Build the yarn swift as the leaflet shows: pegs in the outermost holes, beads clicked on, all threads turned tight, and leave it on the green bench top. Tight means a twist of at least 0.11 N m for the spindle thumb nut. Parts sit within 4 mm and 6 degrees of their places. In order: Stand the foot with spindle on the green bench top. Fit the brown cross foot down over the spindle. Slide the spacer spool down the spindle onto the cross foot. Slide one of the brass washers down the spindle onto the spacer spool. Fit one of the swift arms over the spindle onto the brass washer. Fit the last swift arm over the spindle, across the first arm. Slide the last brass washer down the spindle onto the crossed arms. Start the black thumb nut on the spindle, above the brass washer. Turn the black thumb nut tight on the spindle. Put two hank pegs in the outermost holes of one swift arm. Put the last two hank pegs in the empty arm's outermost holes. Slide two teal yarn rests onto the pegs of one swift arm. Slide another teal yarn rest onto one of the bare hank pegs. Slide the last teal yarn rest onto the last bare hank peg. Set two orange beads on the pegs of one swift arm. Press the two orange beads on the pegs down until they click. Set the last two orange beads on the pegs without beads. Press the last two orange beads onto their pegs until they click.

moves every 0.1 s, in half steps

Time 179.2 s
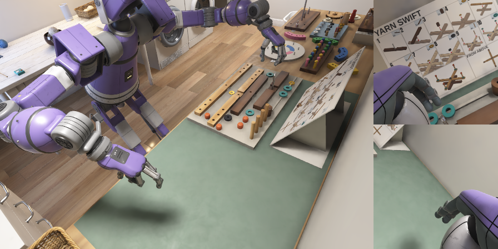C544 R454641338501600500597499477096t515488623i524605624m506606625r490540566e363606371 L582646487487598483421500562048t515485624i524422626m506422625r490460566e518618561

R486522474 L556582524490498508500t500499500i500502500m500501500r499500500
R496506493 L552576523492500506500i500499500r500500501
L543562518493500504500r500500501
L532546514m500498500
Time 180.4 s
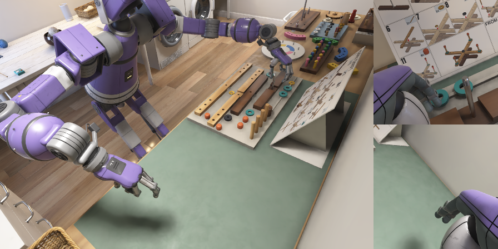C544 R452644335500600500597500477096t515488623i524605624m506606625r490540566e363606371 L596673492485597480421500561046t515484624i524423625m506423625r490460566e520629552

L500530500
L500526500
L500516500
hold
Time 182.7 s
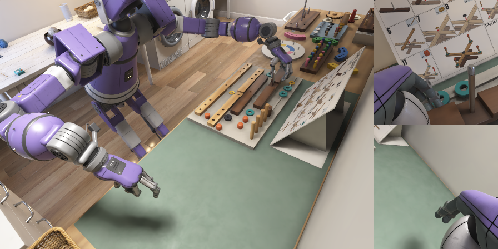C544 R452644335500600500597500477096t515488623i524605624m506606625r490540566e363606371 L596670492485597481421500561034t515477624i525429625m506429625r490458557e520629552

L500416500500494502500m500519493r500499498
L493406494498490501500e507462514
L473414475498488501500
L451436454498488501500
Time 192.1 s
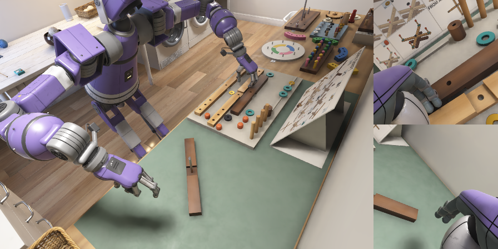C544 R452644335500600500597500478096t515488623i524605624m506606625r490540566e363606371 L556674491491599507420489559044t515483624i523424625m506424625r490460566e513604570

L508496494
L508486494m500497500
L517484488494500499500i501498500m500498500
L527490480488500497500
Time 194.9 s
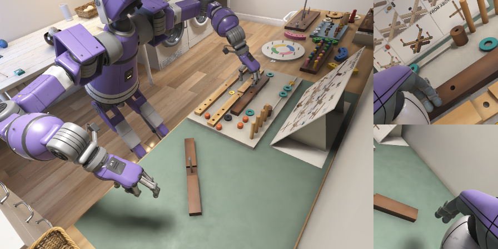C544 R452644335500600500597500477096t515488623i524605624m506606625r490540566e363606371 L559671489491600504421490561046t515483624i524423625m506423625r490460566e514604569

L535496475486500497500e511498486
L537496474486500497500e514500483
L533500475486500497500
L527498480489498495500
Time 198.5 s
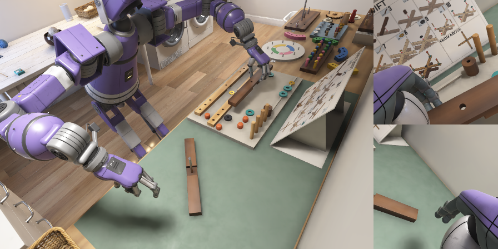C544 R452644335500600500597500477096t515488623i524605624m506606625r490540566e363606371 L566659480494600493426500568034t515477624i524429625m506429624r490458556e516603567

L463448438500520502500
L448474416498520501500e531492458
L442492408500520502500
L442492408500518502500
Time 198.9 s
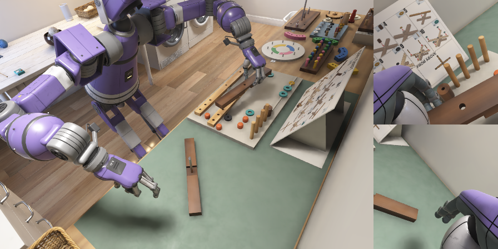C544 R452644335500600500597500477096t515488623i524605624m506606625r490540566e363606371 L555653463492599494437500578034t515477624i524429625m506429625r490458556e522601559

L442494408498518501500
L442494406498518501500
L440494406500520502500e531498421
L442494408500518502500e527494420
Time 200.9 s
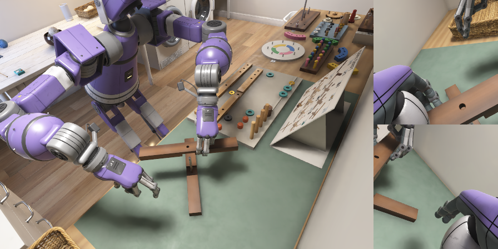C544 R452644335500600500597500478096t515488623i524605624m506606625r490540566e363606371 L498648373485599500494500600034t515477624i524429625m506429625r490458556e518602471

L502498500
hold
hold
hold
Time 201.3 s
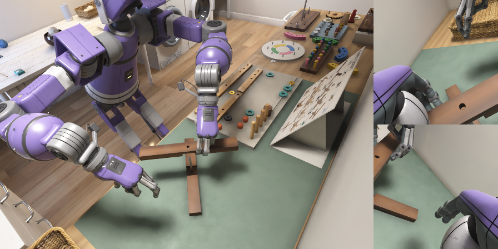C544 R452644335500600500597500477096t515488623i524605624m506606625r490540566e363606371 L499648373485599499494500600034t515477624i524429625m506429625r490458556e518602471

L500514500
L500530500502500500500
L500536500504500501500
L500532500504500501500
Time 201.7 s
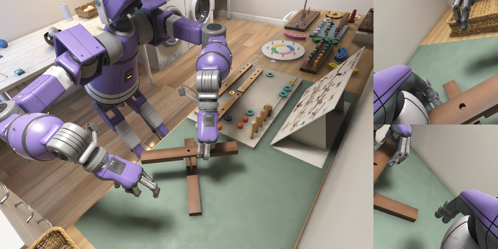C544 R452644335500600500597500477096t515488623i524605624m506606625r490540566e363606371 L499654373485599501494498600034t515477624i524429625m506429625r490458556e518605470

L500530500
L500530500e498510500
L500526500
L500520500
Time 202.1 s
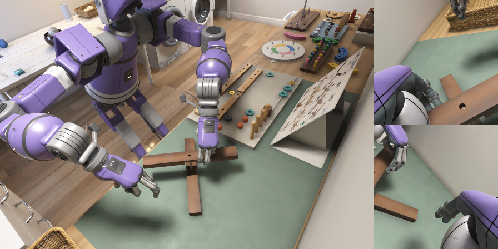C544 R452644335500600500597500477096t515488623i524605624m506606625r490540566e363606371 L499660373485599501494498600034t515477624i524429625m506429625r490458556e517607470

L500528500
L500540500
L500548502
L500550500
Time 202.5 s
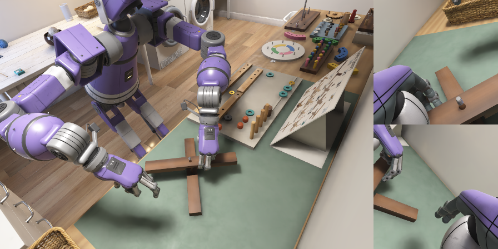C544 R452644335500600500597500477096t515488623i524605624m506606625r490540566e363606371 L499669373485599501494498600034t515477624i524429625m506429625r490458556e516612470

L500552500
L500550502e493522496
L500540500
L500528500
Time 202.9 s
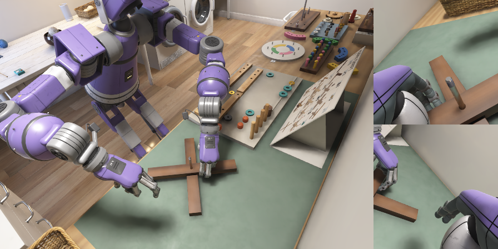C544 R452644335500600500597500477096t515488623i524605624m506606625r490540566e363606371 L499679373485599501494498600034t515477624i524429625m506429625r490458556e515617469

L500520500
L500516500
L500510500
hold
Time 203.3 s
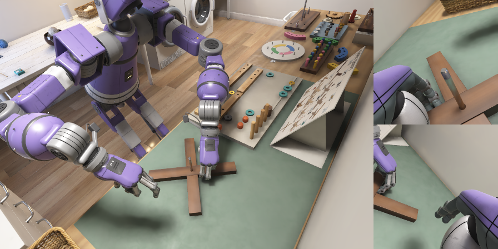C544 R452644335500600500597500477096t515488623i524605624m506606625r490540566e363606371 L499682373485599501494498600034t515477624i524429625m506429625r490458556e514619469

hold
L500502500t503470490i498517495m500515495r500499500
Lt501489498i499506499m500505499r500499500
Lt500501500i500499500m500499500r500501500
Lt500501500i500498500r500501500
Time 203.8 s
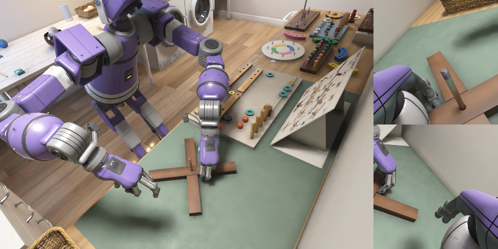C544 R452644335500600500597500477096t515488623i524605624m506606625r490540566e363606371 L499682373485599501494498600036t515479625i523428625m506428625r490457556e514620469

Lt500501500i500498500m500498500
Lt500501500i500498500m500498500
Lt500506499i500495500m500494500r500500502
Lt500508499i500493500m500492500r500501505
Lt500505500i500495500m500494500r500501505
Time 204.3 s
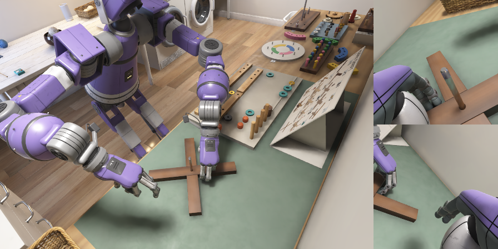C544 R452644335500600500597500477096t515488623i524605624m506606625r490540566e363606371 L499682373485599501494498600048t514485624i523423625m506422625r490458558e514620469

Li500498500m500499500r500501506
L500496500r500501505
L500478500t501499500r500501504
L500458500t501498500i500501500m501501500r500500503
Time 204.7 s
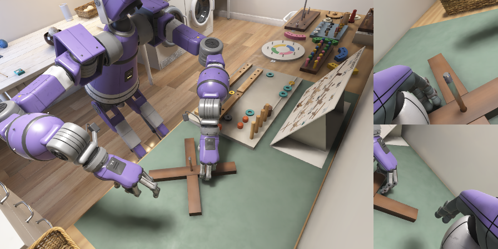C544 R452644335500600500597500477096t515488623i524605624m506606625r490540566e363606371 L499679373485599501494498600051t515487624i523420625m506421625r490460565e514619469

L500436500500492498500t501494500i500502500m500501500r500500501
L501420502501482496500t500498500i500501500r500500501e517444506
L513412513500478498500t500494500i500503500m500503500r500500499e523436514
L528414527500474498500t500502500i501500500m500500501r500500501
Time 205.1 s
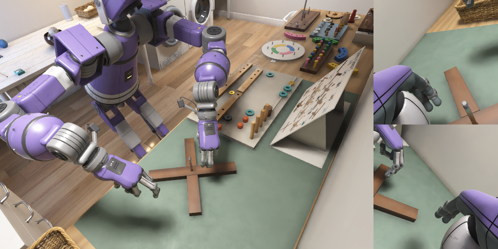C544 R452644335500600500597500477096t515488623i524605624m506606625r490540566e363606371 L500664374486599500484498599046t515483624i523422625m506422625r490460566e518608471

L545438544501470496500
L558468557503470497500i500499500m500499500r500500501
L569488566503470497500
L576492571503472497500e533484568
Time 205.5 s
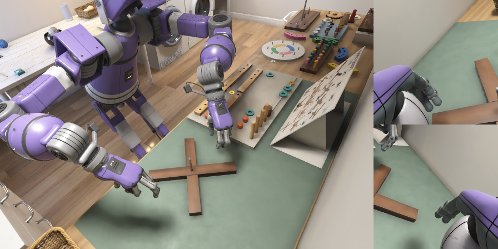C544 R452644335501600500597500478096t515488623i524605624m506606625r490540566e363606371 L514655387490599498459498591048t515485624i524422625m506422625r490460566e525602482

L577494576503472497500e530484571
L577494574502472499500e525488568
L577494572502474499500e521490567
L577492574503474497500
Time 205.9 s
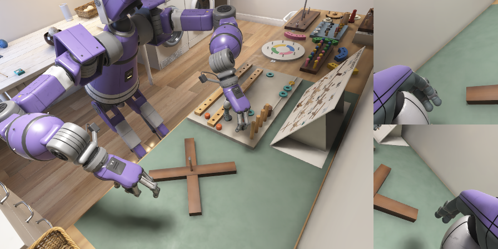C544 R452644335500600500597500478096t515488623i524605624m506606625r490540566e363606371 L531654403492600497441498581048t515485624i524422625m506422625r490460566e531599498

L578492576503472497500
L579490574503472497500
L577494572503474497500e507492559
L577494574503474497500e504488554
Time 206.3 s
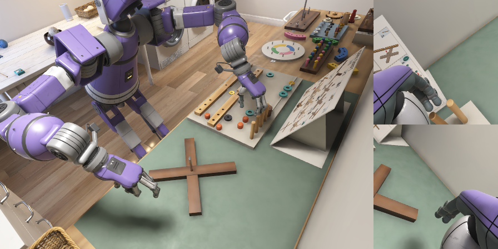C544 R452644335501600500597500477096t515488623i524605624m506606625r490540566e363606371 L548652419495600497426498567048t515485624i524422625m506422625r490460566e534598512

L575492573503472497500
L577492574503472497500
L569498566503470497500
L562504558503468497500
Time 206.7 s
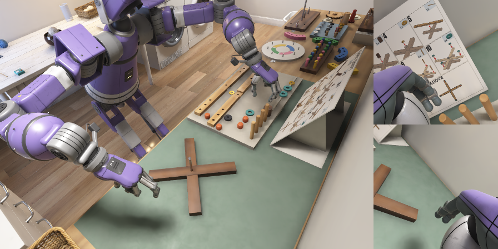C544 R452644335500600500597500477096t515488623i524605624m506606625r490540566e363606371 L564651435498600498413499549048t515485624i524422625m506422625r490460566e534597523

L555528552503470497500e499508520
Re500496500 L549554545503474497500e500514510
L530564528502478499500
L512556511502484499500
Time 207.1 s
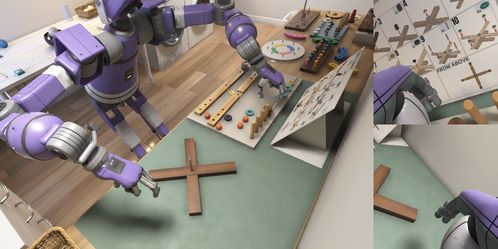C544 R452644335500600500597500477096t515488623i524605624m506606625r490540566e363605371 L572661443499600499405500532048t515485624i524422625m506422625r490460566e533600525

L500538502502492499500
hold
L500500500
hold
hold
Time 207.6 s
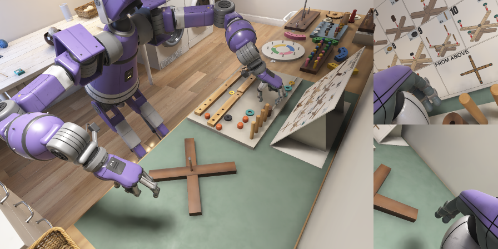C544 R452644335500600500597500477096t515488623i524605624m506606625r490540566e363605371 L572664443500600500405500530048t515485624i524422625m506422625r490460566e533602524

hold
L498516491
L497532487500498500500
L496540489
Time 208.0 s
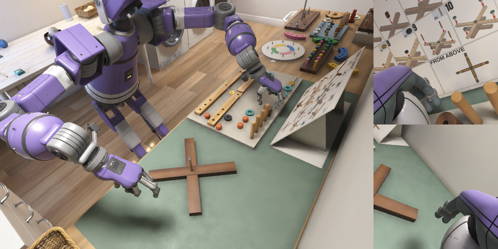C544 R452644335500600500597500477096t515488623i524605624m506606625r490540566e363605371 L572669441500600500404500530048t515485624i524422625m506422625r490460566e534604522

L499540494
L501534496
L500522500
L500510500
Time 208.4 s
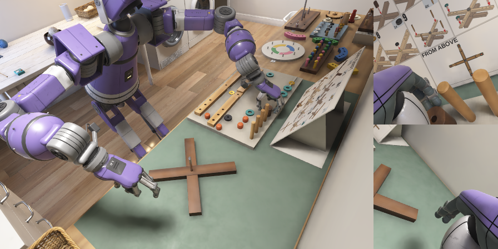C544 R452644335500600500597500478096t515488623i524605624m506606625r490540566e363605371 L572675440500600500404500530048t515485624i524422625m506422625r490460566e533608520

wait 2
Lt500497500i500503500m500502500
Lt500495500i500508500m500508500
Lt500495500i500505500m500507500
Lt500495500i500505500
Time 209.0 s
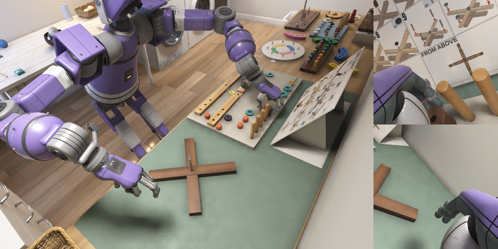C544 R452644335500600500597500477096t515488623i524605624m506606625r490540566e363605371 L572675440500600500404500530041t515482624i524427625m506426625r490460566e533608520

Lt500496500i500504500m500504500
Lt500496500
Lt500496500
Lt500491498i500504499m500504499r500500499
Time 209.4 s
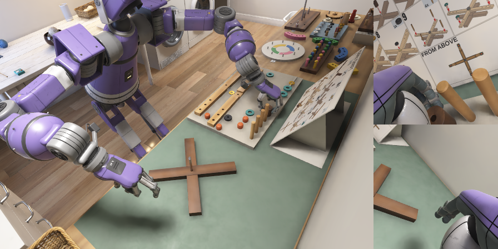C544 R452644335500600500597500477096t515488623i524605624m506606625r490540566e363605371 L572675440500600500404500530031t515477625i524431625m506431625r490460566e533608520

Lt501480495i499509498m500509497r500500497
Lt501479494i499511497m500510496
Lt501481495m500510496r500500497
Lt501484496m500509497r500500497
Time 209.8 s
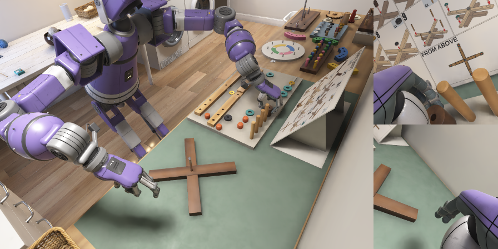C544 R452644335500600500597500477096t515488623i524605624m506606625r490540566e363605371 L572675440500600500404500529027t515475624i524432625m506432625r490460563e533608520

Lt501486497i498509498m500508498r500500497
Lt501488498i499507499m500506499r500500497
Lt501490498i499505499m500505499r500500497
L500496500t501493498i499503499m500503499
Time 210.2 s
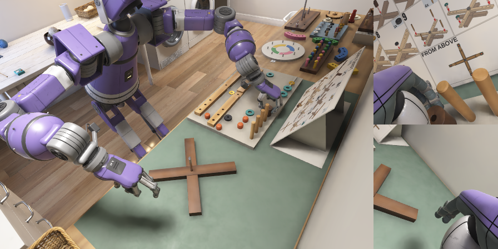C544 R452644335500600500597500477096t515488623i524605624m506606625r490540566e363605371 L572675440500600500404500529028t515476624i524432625m506432625r490460559e533608520

L500480500500502500500t501495499m500502499r500499498e501484504
L500456500500504500500t500496499i500502499e502472509
L498428500500512500500r500499500e501464521
L498408500500518500500t500493499i500504500m500503499e499460522
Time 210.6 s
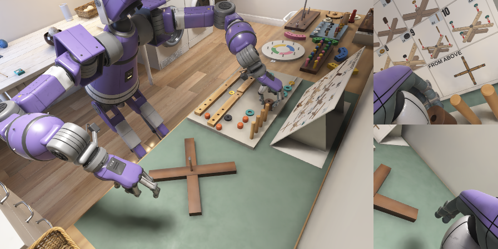C544 R452644335500600500597500478096t515488623i524605624m506606625r490540566e363606371 L572664440500600500406500535029t516476624i524432625m506432625r490459558e534603522

L493394494500522500500t501490498i499505499m500504498r500499500e498454518
L485398486500524502500t501489498i499506499m500505499r500499499
L464422471500526502500t501491498i499505499r500499498
L443440454500528500500i499504499m500504499
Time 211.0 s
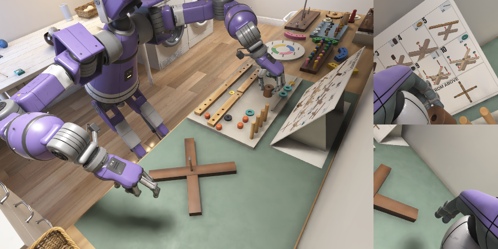C544 R452644335500600500597500478096t515488623i524605624m506606625r490540566e363605371 L566644436500600499415500552028t516476624i524432625m506433625r490457557e533595525

L428468442500528500500t501493499m500503499
L419488434500526500500t500494499i499503499m500502499e500486455
L416498431500524500500t500495499r500500501e499488451
L416498431500524500500t500495499r500501502e498494448
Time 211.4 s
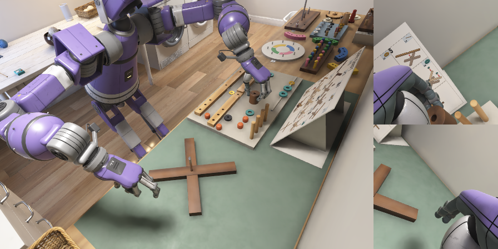C544 R452645335500600500597500477096t515488623i524605624m506606625r490540566e363605371 L549641422500600500426500567029t516476624i523432625m506432625r490457557e533592516

L415498433500524502500e495496441
L415498433500522502500t500493498m500503499e492498437
L417500433500522500500t500491498i500504499r500499500e490498438
L417500433500522500500m500504499r500499499e486494437
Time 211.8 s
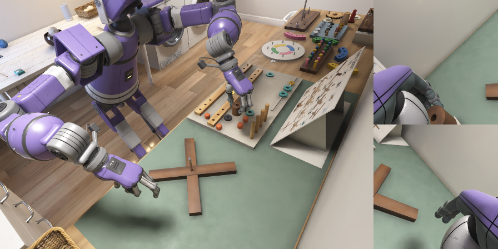C544 R452644335500600500597500477096t515488623i524605624m506606625r490540566e363606371 L531641407500600500439500579029t516476624i524432625m506432625r490458558e532591503

L414498430498524500500t501489498i499506499m500505498r500499498
L416498431498524500500t501488498i499506499
L416500431500522502500
L415498433500522502500t501489498e470500429
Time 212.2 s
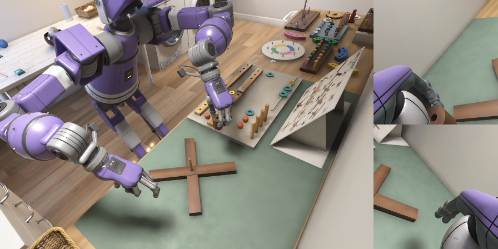C544 R452644335500600500597500477096t515488623i524605624m506606625r490540566e363605371 L512641392499600500453500588028t516475624i524432625m506433625r490457556e527591487

L415498433500524500500t500491498i499505499m500504499e465494432
L417498433498524500500t500493498i500504499m500503499
L421498436498524500500t500495499i500503499
L424504439498524500500t500496499m500502499r500500501
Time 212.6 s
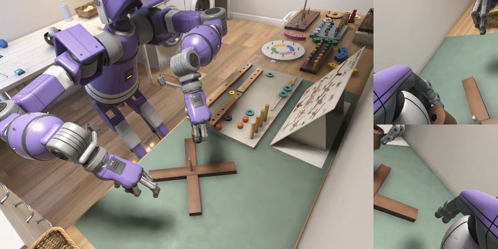C544 R452644335500600500597500477096t515488623i524605624m506606625r490540566e363605371 L496640379500600500468500595029t516476624i524432625m506432625r490457556e519591472

L445518454500520500500t500494499r500501502
L469534474500514500500t501492498i499504499m500503499r500500501
L488526491t501489498i499505499m499505499
Lt501488498i499506499r500499499
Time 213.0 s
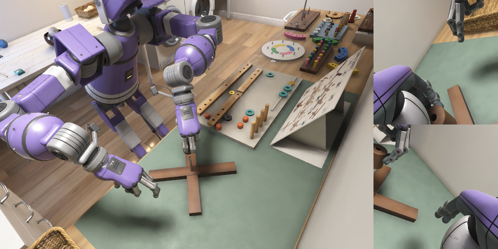C544 R452644335500600500597500478096t515488623i524605624m506606625r490540566e363605371 L488645373500600500478500598028t516476624i524432625m506433625r490457557e514595466

Lt501487498i499507499m500506499r500499499
Lt501489497
L500502500t501493499i499504499m500504499r500500499
L500510498t500495499i499503499m500502499e499498498
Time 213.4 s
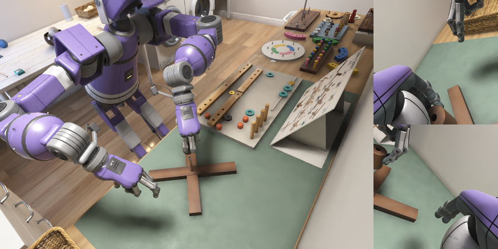C544 R452644335500600500597500477096t515488623i524605624m506606625r490540566e363605371 L488646373500600500478500598028t516476624i524432625m506433625r490457556e514595466

L500520498498500500500t500496499i499502499r500501501
L502522500t500497499m500501499r500501502
L502524500i500502500r500502504
L500526500t500495499
